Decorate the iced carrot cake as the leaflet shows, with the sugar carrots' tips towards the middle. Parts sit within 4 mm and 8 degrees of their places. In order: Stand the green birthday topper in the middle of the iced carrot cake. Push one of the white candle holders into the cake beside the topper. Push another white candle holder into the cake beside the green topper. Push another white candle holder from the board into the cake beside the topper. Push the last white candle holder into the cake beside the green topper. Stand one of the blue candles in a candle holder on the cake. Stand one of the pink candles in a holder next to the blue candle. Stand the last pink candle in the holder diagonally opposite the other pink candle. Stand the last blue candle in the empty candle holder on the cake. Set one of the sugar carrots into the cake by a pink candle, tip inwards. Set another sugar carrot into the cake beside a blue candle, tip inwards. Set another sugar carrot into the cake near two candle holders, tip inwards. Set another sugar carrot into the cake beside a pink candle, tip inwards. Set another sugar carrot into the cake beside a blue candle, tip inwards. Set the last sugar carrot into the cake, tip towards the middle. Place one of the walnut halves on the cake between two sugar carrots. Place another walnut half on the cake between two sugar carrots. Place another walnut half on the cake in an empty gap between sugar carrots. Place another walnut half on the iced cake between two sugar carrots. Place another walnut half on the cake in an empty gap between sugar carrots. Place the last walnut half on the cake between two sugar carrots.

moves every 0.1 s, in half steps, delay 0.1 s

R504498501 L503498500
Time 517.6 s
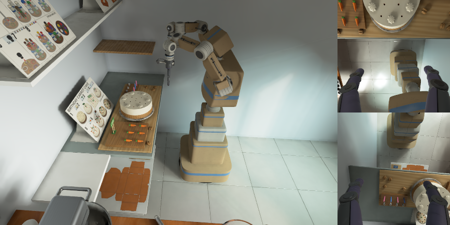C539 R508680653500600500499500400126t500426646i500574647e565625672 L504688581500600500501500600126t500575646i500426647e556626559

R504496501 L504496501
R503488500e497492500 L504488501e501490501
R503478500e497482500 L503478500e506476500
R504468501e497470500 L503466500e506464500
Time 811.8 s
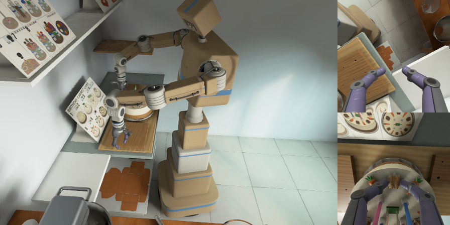C539 R419731584500600500506500600023t500481646i500520647e462636608 L439721452499600500448500415034t500526646i500474647e489634444

Rt500497500i500503500
Rt500495500i500505500
hold
Rt500497500i500502500
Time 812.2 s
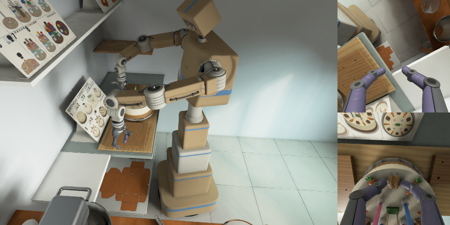C539 R419731584500600500506500600030t500477646i500524647e462636608 L439721452499600500448500415034t500526646i500474647e489634444

hold
Rt500499500
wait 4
R507496501
hold
R507496501
hold
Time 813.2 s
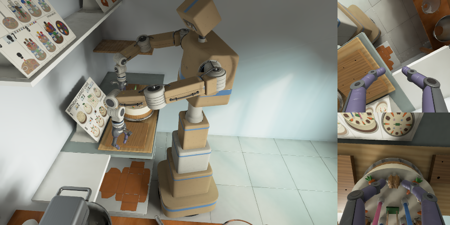C539 R419731584500600500506500600034t500475646i500525647e462636608 L439721452499600500448500415034t500526646i500474647e489634444

hold
R506476503
R504456510
R500448541
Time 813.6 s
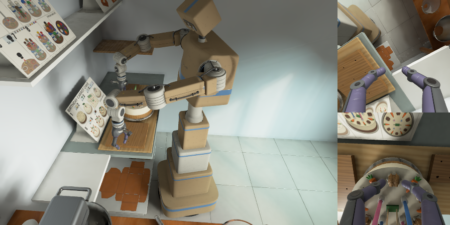C539 R420727584499600500506500600034t500475646i500525647e462633611 L439721452499600500448500415034t500526646i500474647e489634444

R495452578
R491452608
R490452620
R489458625499500499500
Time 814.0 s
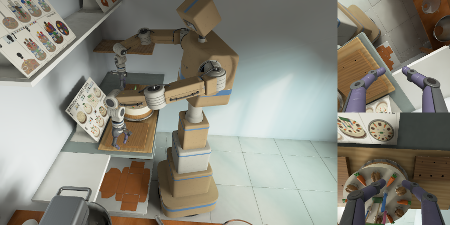C539 R417717604499600500506500600034t500475646i500525647e463626625 L439721452499600500448500415034t500526646i500474647e489634444

R489468628
R490482618
R491490608
R495494578
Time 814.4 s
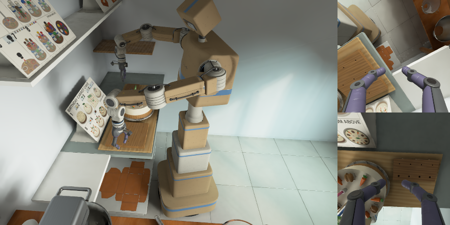C539 R415714626500600499506501600034t500475646i500525647e466624632 L439720452499600500448500415034t500526646i500474647e489634444

R497496552
R502496524
R506496506
hold
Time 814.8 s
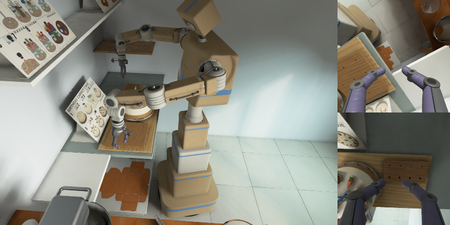C539 R413713636500600499506501600034t500475646i500525647e466625631 L439721452499600500448500415034t500526646i500474647e489634444

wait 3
R508498494
hold
hold
R508496497
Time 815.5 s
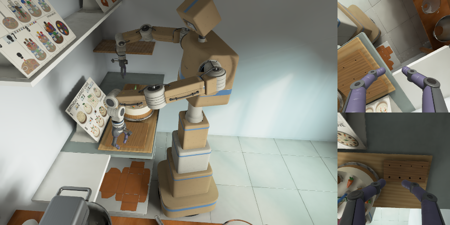C539 R413714635500600500506500600034t500475646i500525647e466625632 L439720452499600500448500415034t500526646i500474647e489634444

hold
hold
hold
hold
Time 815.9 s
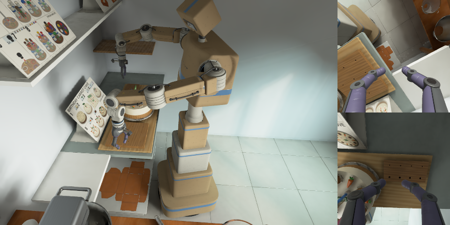C539 R413714635500600499506501600034t500475646i500525647e466625632 L439720452499600500448500415034t500526646i500474647e489634444

hold
hold
hold
hold
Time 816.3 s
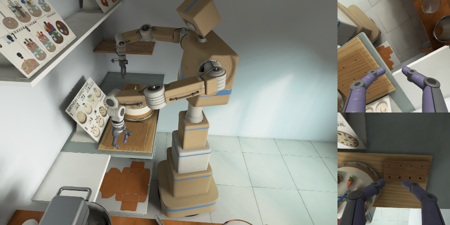C539 R413714635500600499506501600034t500475646i500525647e466625632 L439720452499600500448500415034t500526646i500474647e489634444

hold
hold
hold
hold
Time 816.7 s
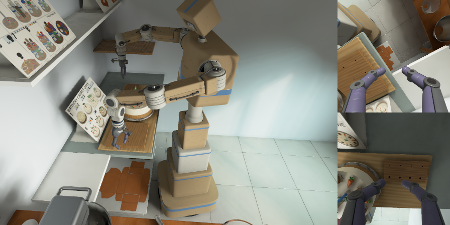C539 R413714635500600499506501600034t500475646i500525647e466625632 L439720452499600500448500415034t500526646i500474647e489634444

done
